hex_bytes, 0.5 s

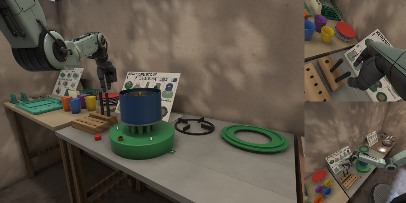R -252 150 918, 0 100 0, 14 0 99, 25, tips 19 25 148, 20 87 150, 8 52 89, -14 48 80. Base. Camera 357, -1 25 97, 100 3 0

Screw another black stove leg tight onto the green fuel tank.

81A7E29C1800800800DA88088547FF8037CF801800800800800800800800800800
